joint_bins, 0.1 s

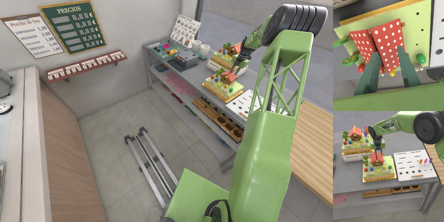R joints -8 53 70 3 55 33, 1045 155 142, 2 4 -100, -45 -89 -5, 34. Torso joints 664. Camera 6 230 760, 54 29 -79, 47 -88 0

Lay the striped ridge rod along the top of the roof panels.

128 127 129 128 128 128 83 128
